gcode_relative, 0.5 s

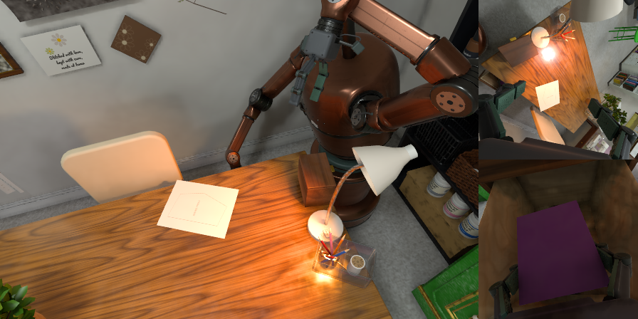R 592 47 329, -10 58 -81, 98 17 1, 125. L 419 325 1214, 42 33 -85, 65 55 53, 138. Camera 679 897 1754, -6 -63 -78, -97 23 -11

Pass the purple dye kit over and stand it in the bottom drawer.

T1 G91 G1 X-0.1 Y0.3 Z-4.7 A0.0 B0.0 C0.0 S120.1
T2 G91 G1 X-0.2 Y-0.5 Z-0.3
